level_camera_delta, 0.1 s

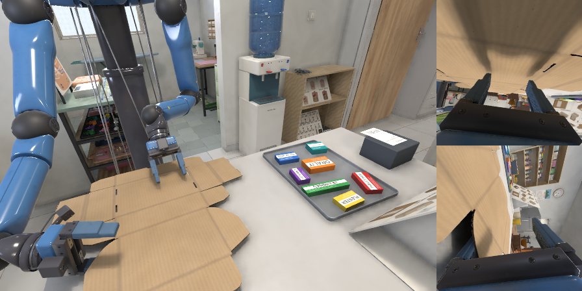R -235 386 263, 98 14 11, 13 -99 6, 94. L -176 416 533, 31 67 -67, 91 -1 41, 75. Base. Camera 1234, -3 51 86, 100 5 0

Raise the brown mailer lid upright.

R499497502498499499500 L502526496496500499500 B500500500
